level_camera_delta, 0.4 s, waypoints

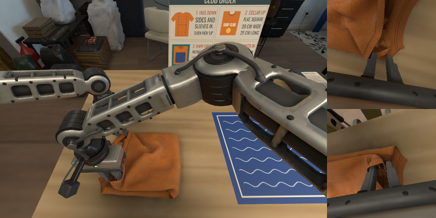R -146 450 121, 11 98 -16, -99 11 0, 22. L -153 450 270, 12 98 -15, -99 12 0, 22. Base. Head 0 50. Camera 1296, 0 77 64, 100 0 0

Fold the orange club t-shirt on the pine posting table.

R482495500500500509500 L481494500500500509500 B500500500 E500501
